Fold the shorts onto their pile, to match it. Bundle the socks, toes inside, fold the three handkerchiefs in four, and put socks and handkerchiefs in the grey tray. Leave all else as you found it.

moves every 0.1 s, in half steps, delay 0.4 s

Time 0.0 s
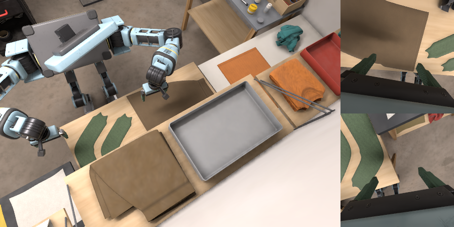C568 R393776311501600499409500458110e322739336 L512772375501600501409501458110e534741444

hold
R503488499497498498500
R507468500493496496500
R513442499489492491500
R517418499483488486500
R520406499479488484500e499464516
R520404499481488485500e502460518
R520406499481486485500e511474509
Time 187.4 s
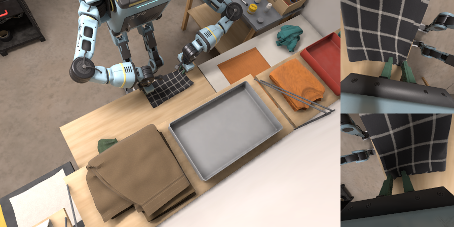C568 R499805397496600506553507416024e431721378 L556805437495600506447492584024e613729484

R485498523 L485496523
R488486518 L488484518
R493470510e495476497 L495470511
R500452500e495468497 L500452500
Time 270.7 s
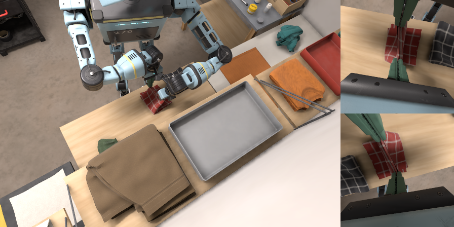C568 R507783396494596473417480448002e442723370 L523783377471595508582521553002e596740421

R528556523496498507500 L531554518494500506500
R520546518497498505500 L526546512496500507500
R512534510498500503500e516526523 L519534508497498505500
R506520506 L512518503497498501500
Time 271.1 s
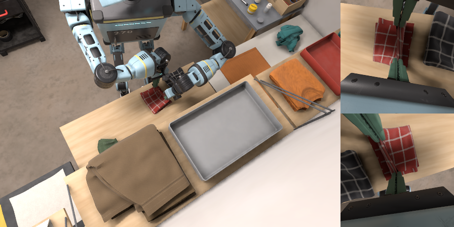C568 R514794401488594470418473449002e455728376 L530794383466594505581527552002e603745433

hold
R498504503502500501500
hold
R497500501 L502498497
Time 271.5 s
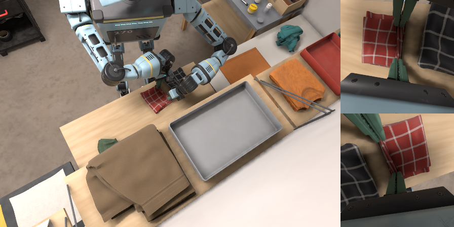C568 R518803404485593467419469449002e462734383 L535803386462592503580531551002e607747442

R494488498 L499488494
R488476492 L493474488499500497500
R480462487503500499500 L485460483
R473452482504500498500 L476450477502500497500
R465452477505502496500 L471450471503500495500
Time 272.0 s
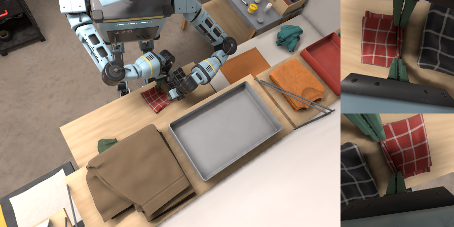C568 R518803404485593467420469449002e462735383 L535803386462592503580531551002e607747442

R460458474505502496500 L466456468502500494500
R456466469502500497500 L460464467502500494500
R451472468504500498500 L456470464502498494500
R447476468505500496500e433478471 L453476462502498494500
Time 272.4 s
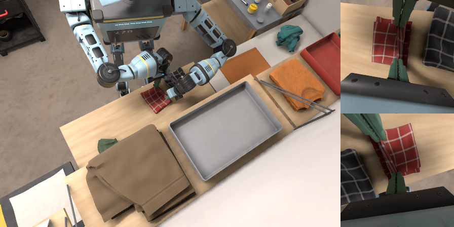C568 R514794401487594469419472448002e457731379 L530794382464593504581529551002e605745437

R449482469505500496500 L452482464502500494500
R457490474504500498500 L462488470502500494500
R469496482 L474494478
R481498492 L486498488
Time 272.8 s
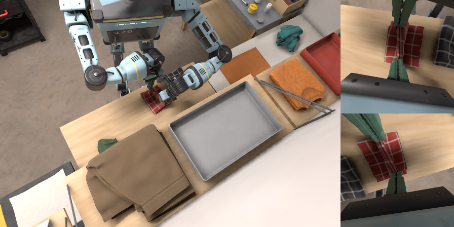C568 R505787394491595471418476448002e445727372 L521787375467594506582525552002e597744425

R493500500500502500500
R497500501
R497500501502500501500
hold
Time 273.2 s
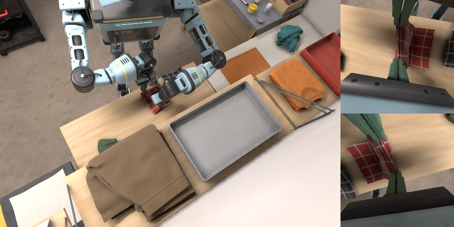C568 R497785388493596472418479447002e433724368 L513785370470595508582522552002e588743416

hold
hold
R496488499501500498500 L501488496502500497500
R492474497502500497500 L498474492503500495500
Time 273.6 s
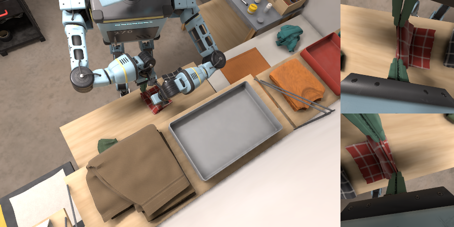C568 R496785388493596472417479448002e432724368 L513785370470595508582522552002e588743415

R486458493506500494500 L492460487503500492500
R479450489508500491500 L485454483505500489500
R470458480509500489500 L474460474507500486500
R460474474510502488500 L464476467508498484500
R452492471512502486500e406496501 L459492464508500484500
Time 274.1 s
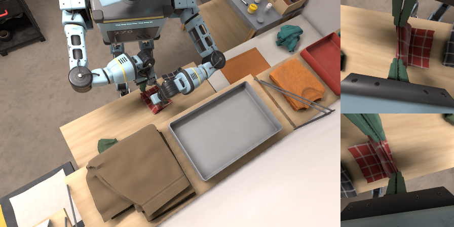C568 R496782388495596473417481448002e430723367 L512782370471595509583520552002e586742414

R450506470512500486500 L456504462508500484500
R450514470510500485500 L456512462508500481500
R452520471510500485500 L458518463507500483500
R456532476510500488500 L461530468505500484500
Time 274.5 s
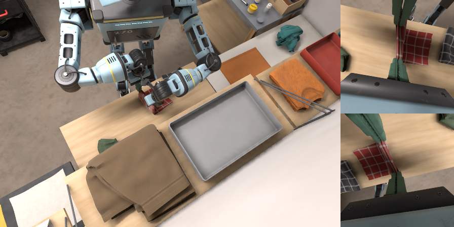C568 R490773383503598479416491447002e417719366 L506774365479597515584510554002e576736405

R463542480509500489500 L468540472504500486500
R473540487508500491500 L479538477503498488500
R481532492506500494500 L488528482503498492500
R489518498 L497514491501500496500
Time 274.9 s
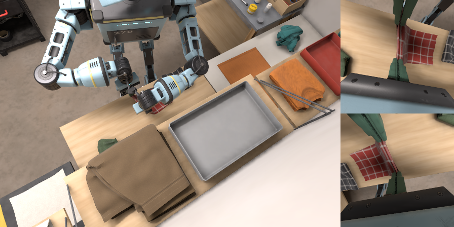C568 R480776376515598486415505447002e396722369 L496777357491597522585496553002e558732397

hold
L505502496
hold
hold
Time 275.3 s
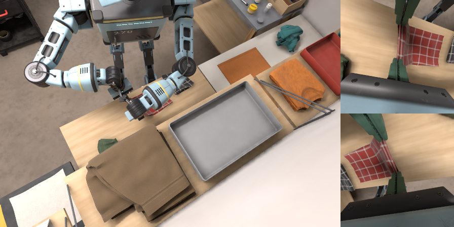C568 R475783372522597491416514447002e386727373 L490784353498596526584487553002e545731394

hold
hold
R503500509499500504500 L514500504496500502500
R513500516496500509500 L526500512494500506500
R528502523494498513500 L537500520491498511500
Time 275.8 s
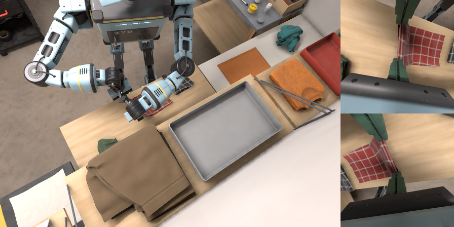C568 R474784372522597491416514447002e385727373 L490785353498596526584487553002e544732394

R536502529492498516500e575496477 L546500525488498514500
R537502531490500520500e586494478 L550500530490500515500
R539502532490500520500e591498481 L550500530490500515500
R539506532491500518500e591502488 L550502530490500515500
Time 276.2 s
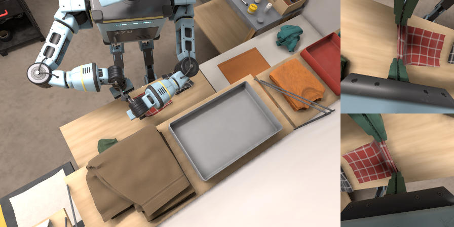C568 R477784374518598488416509447002e388727372 L493785355495597524584492553002e549733395

R539506532491500518500e593502494 L549502527490500515500
R540508533492500516500e591502500 L549506527488498514500
R540512533492500516500 L548512529488498514500
R539512532491500518500 L548512529488500514500
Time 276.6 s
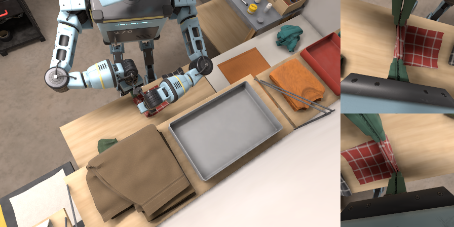C568 R486785380506598481416495446002e406727368 L502785362483597516584506553002e568738402

R539516532491500518500 L546516528490500515500
R540522531492500516500e589488520 L546522525490500515500
R536528529492500516500e586484523 L543526526491500513500
R535532527493500514500e577502529 L540530523490498512500
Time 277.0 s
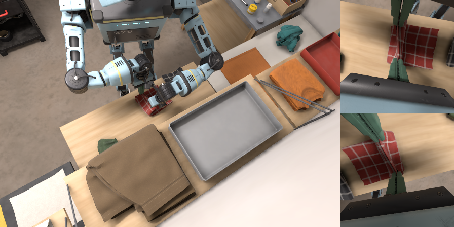C568 R495787387495596473417481447002e426727367 L512787369471595508583520553002e584742412

R532536528493500514500 L538536522490498512500
R530538524492500512500 L535536520492500512500
R528542523493500510500 L533538519493500510500
R521534519495500508500 L526532512493498507500
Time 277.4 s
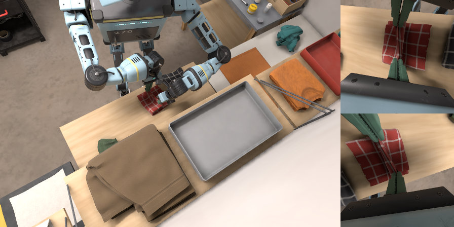C568 R504792393484593467420468449002e445726372 L521792375461592502580533550002e596746425

R515526514497500508500 L519526508494498506500
R506514506 L511514502
R501506503 L506504499
hold
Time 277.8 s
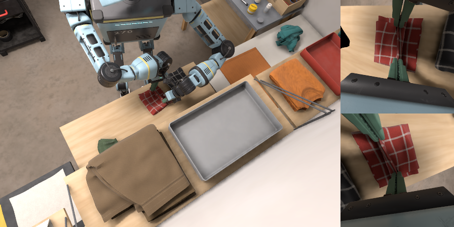C568 R510800398476589461423458451002e458731380 L527800380453588497577542549002e604749438

hold
R494484501498500503500 L502484497492500512500
R494468498496502507500 L501470496485500523500
R494464498496502509500 L502466497482500527500
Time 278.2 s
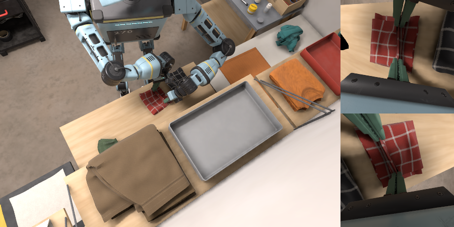C568 R512803399474588461424456452002e462733383 L529803381451587496576544548002e605749442

R493470500497500508514 L502470497484498525514e520490535
R497486501501500503500 L506484499488498514500
R505500503502500497526 L507498504497500505517
R508506505504500493500 L508506505503500495500
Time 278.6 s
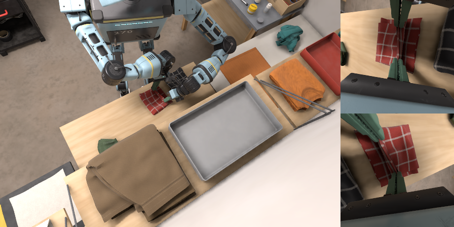C568 R511798398472587459425453453002e463731383 L528799381442581490570556545002e607749445

R511508505504500493500 L510506507507500490500
R508506503503502495500 L507502504505500492500
Re501494498
R500500500500500500500
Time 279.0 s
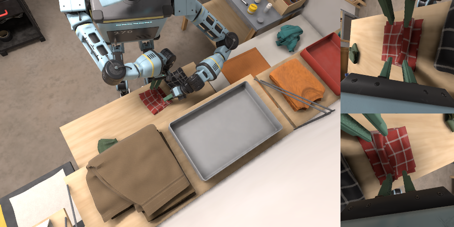C568 R512796399472587459425453453028e463730382 L530796381436575486565564541028e610747451

hold
hold
hold
hold
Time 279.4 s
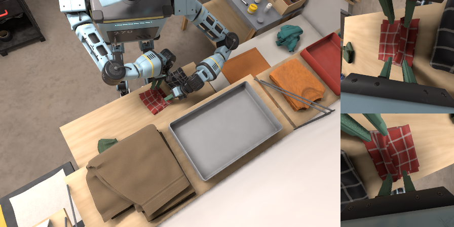C568 R513797400474588461424456452028e463730382 L531797381439579488568559543028e610747450

L499502502
hold
L499500502
hold
L500500500
hold
R497496501504500493504 L497496501504500493504
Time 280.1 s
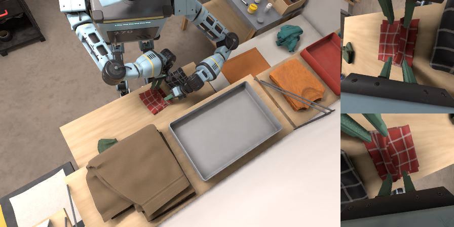C568 R513797400474588461424456452028e463730382 L531797382439579488568559543028e610747450

R492490505511500483500 L494490501512500482500
R491490503515500477504 L492490497519500472504
R493496500516500472500 L490496493521500468500
R494502498516500472504 L490504493519502467504
R495504497518500473500 L490508493518502469500
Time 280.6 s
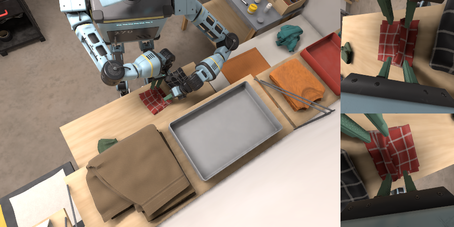C568 R512796400477590463422460451032e462730381 L530796382442581490570555545032e610747449

R497506498518500473504 L492510495520500470504
R498510499518500473500 L493510496520500470500
R498512499518500473500 L493510496518500469500
R498512499518500473500 L493512496518500469500
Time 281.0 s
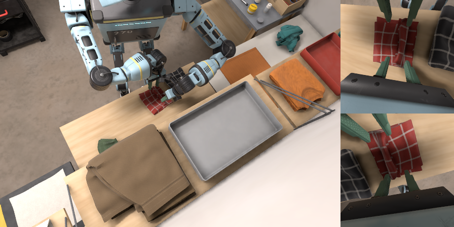C568 R511795400496597475417483447039e449731375 L528796381463593503581530551040e604746436

R497514501516500475500e436520496 L494512498520500470500
R498516499514500475500e440518501 L496514499519500472500
R500516500511500479500 L498514499515500474500e454488460
R503516502509500487500 L502514501514500475500e462480463
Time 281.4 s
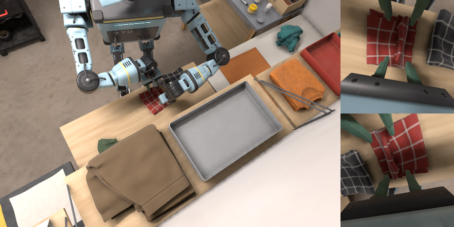C568 R510797400517598488416508447043e435736371 L527798380486597517584503554044e594745423

R510512507504500493500 L508512505512502482500e479482474
R517506511 L520506510e504490498
R522502514 L523502515
R522498514 L522498514
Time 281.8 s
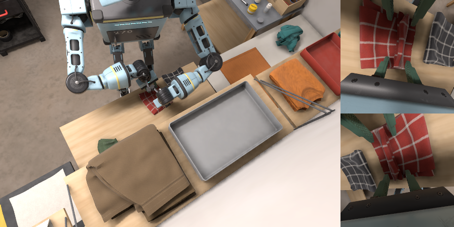C568 R510801400533594498419527449043e422740372 L526801379506595530582478553044e583744413

R520494513 L520494513
R520488510 L521486511
R521486511 L523484513e526474505
R522488514 L522486514e527468503
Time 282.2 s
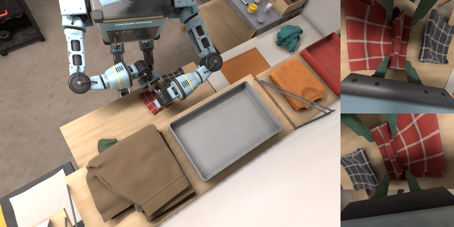C568 R514802402534594499419529449043e423743373 L530802382512593534581471551044e583741411

R522496514 L522494514
R523506513 L523506515
R523510513 L522512514
R522512514 L522512514
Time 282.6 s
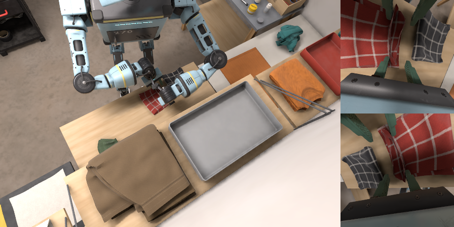C568 R519800405535594499419529449043e429743373 L535800385512594533581472551044e588738413

R520508513 L520508513
R517502511e518498505 L518502509
R512486508499500502500e522486500 L513486506499500502500
R508464505496500507500 L508464505496500507500
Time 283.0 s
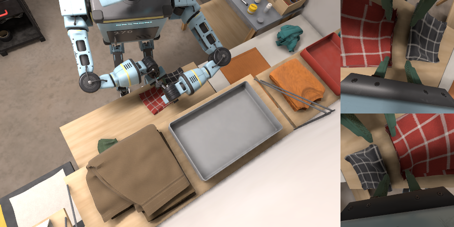C568 R523800407534594499419529449043e434744375 L539801388512593534581472551044e593737416

R503442502491500513500 L503444502491500513500
R497426498488500518500 L497428498488500518500
R495438497491500518500 L495438497489500517500
R497470498 L497470498
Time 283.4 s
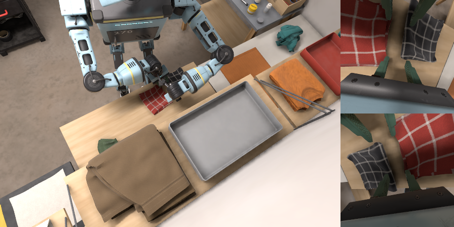C568 R527799410533594498419527449043e439744376 L543799390510594533581473551044e596736419

L498494499
hold
hold
B500499501
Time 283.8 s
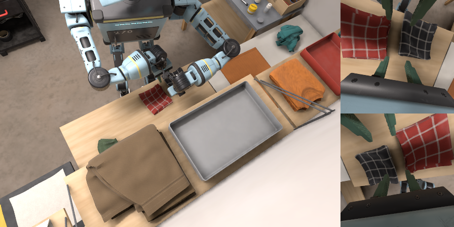C568 R526786410522597491416514447043e447735375 L543786390499597525584487553044e603730424

B502496503
B504492505
B506488508
B508484512
B510480514
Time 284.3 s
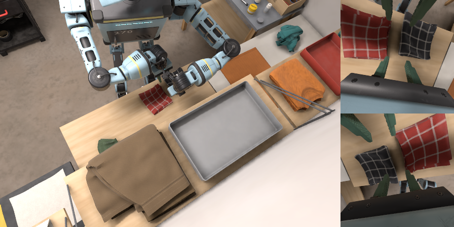C568 R526786410522597491416514447043e448734375 L543786390499597525584487553044e603730424

B511476516
B513473519
B514471521
B515469522
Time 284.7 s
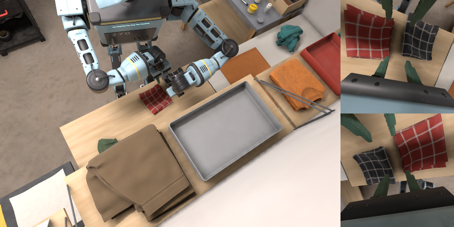C568 R524786408522597492418514445043e446734371 L540786388499597525582487555044e600730424

B517467524
B518465525
B518464525
B518463526
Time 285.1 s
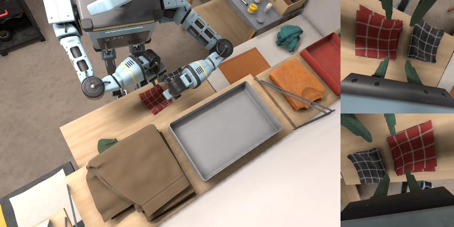C568 R517786402522597493421514440043e442734361 L535786384497597525579487560044e593730423

B518463526
B518464526
B518464526
B517465525
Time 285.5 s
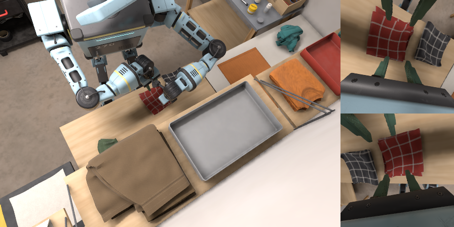C568 R509786395523597495426514435043e437734348 L529786378495597525574487566044e583730421

B516467523
B515469522
B514472520
B513475518
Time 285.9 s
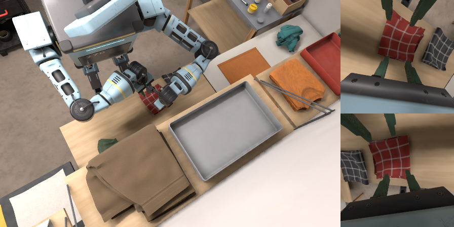C568 R502786386523597497431514429043e434734334 L522786371493597525569487571044e573730418

B511478515
B509482513
B507485511
B505489508
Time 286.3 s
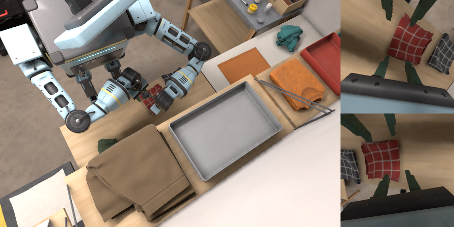C568 R496786378523597499436514424043e431734322 L517786364492597524564486576044e565730415

B503493505
hold
hold
hold
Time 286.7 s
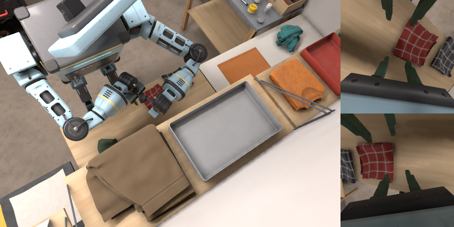C568 R492786373523597500440514422043e431734314 L515786360491597524560486578044e560730413

R495502485499502502500 L503496499499494504500
R490504465497504501494 L504492498499488509500
R486506445494504501500 L507490497501480513500
R483508434493506503490 L507486497501474517500
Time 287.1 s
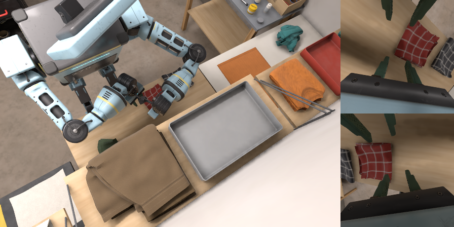C568 R492786373523597500440514421043e430734313 L514786360490597524560486579044e559730413

R482510426493506503500 L509484497501472520500
R483510424493506503496 L509486497501472520497
R484508425493508503500 L508486495500472519500
R484508425493508503496e463484473 L506486494501472517500
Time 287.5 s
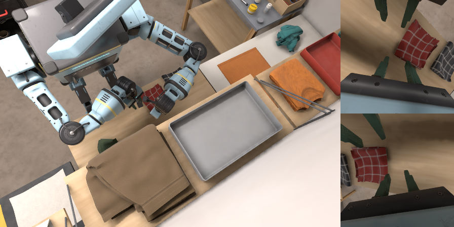C568 R490787366523597497438512422037e427734309 L515784359483596523553490584044e560730416

R486508426493506503500 L505486496502472518500
R486508426493506503495 L505486496500472519500
R487506425493508503500 L502486497500472519500
R490506424494506501500 L502486497500474519500
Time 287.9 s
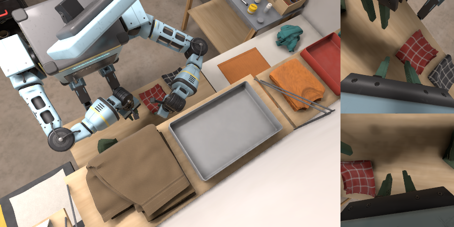C568 R486789349520598491434507425029e418732302 L517781358464592517535497594041e561730422

R493506426494502501500 L501488496499474521500
R494506425497498501495 L498488496496474521500
R493506426498496499500e468486484 L498486496493476522500
R493506426498494499500 L496486495492478523500
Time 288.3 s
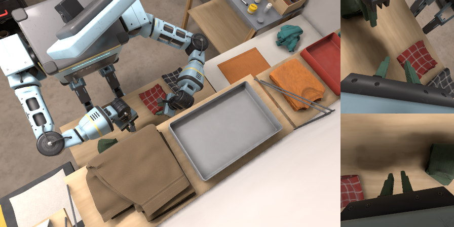C568 R483790332518597485430502429020e410730297 L518778358449586508514500599041e562730429

R496504426498492499500 L498486496492478523500
R497504424498494499495 L499486494492476523500
R499506425500494500500 L499486494492476523500
R499506425500492500500 L499486494492476523500
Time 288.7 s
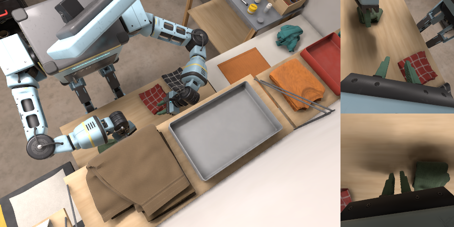C568 R482792316518597483430500428015e402728294 L518775357436576494494503600041e562731437

R500506423498492499500 L499488494492476523500
R500504426499494497500e491492496 L499488494492478523500
R502504425499494497500 L499486494492478523500
R501504422498492499496 L501486496490476522503
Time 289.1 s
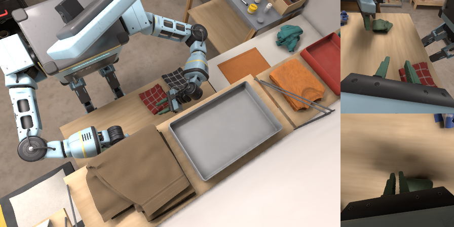C568 R481793299519597483434500424010e396727292 L517772355426563477476507597041e562732445

R502506425500492500500 L501488496492476523500
R504502424498494499495 L503488495492476523500
R507502423498494499500 L501488496492476523500
R507504428498494499500 L501488496493478522500
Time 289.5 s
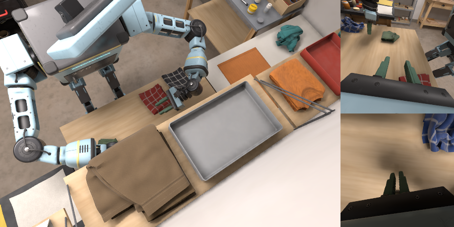C568 R481794282521596484439500421010e394726291 L517769354422547460458507590041e561732453

R506502439498494499500 L502490497493482517500
R504502457498496499500 L502494497494488513500
R503500478 L501498498497494508500
hold
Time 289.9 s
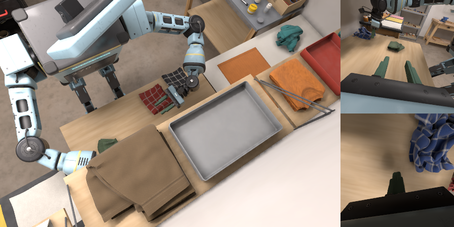C568 R482795265522596485443500418000e397727292 L517766353424530443441503580044e559732460

hold
hold
R501520491 L500500500
R501538484
